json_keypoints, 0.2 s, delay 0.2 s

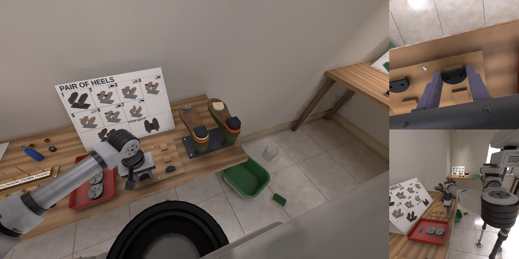R 539 72 35, 0 0 -100, 0 100 0, 40. Base. Camera 242 -27 608, 60 -23 -76, -35 -94 0
{"arm": {"points": [539.1, 71.2, 155.2, 538.7, 42.0, 35.1, 538.7, 101.6, 35.3]}, "base": [0.0, 0.0, 0.000]}

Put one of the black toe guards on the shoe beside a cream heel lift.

{"arm": {"points": [544.8, 62.1, 224.1, 544.4, 37.6, 104.0, 544.4, 87.7, 104.3]}}
